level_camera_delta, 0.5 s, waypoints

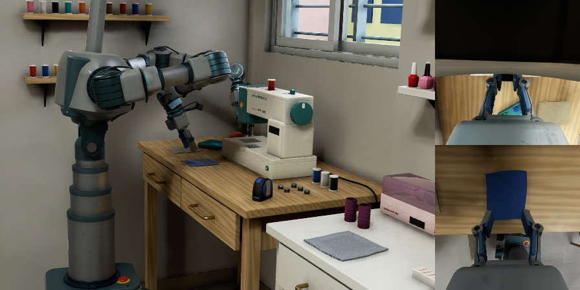R -93 486 2300, 37 91 17, 41 0 -91, 54. L 116 429 2458, 17 90 -40, -91 -1 -41, 18. Camera 556, 0 20 98, 100 -2 0

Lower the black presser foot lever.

R496453498500500500500 L499498500500499499482
